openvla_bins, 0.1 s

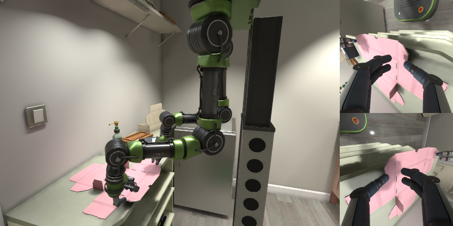R -73 260 1028, -32 87 -37, -19 -44 -88, 26, tips 0 -25 146, 12 18 146, -12 18 146. L -173 320 764, 12 61 79, -35 77 -54, 26, tips 0 25 146, 12 -19 147, -12 -19 147. Base. Camera 540, 0 -97 -23

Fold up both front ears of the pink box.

126 125 121 128 128 128 37 128 129 128 128 128 128 128 128 128 130 122 133 128 128 128 38 128 126 128 128 128 128 128 128 128 128 128 128
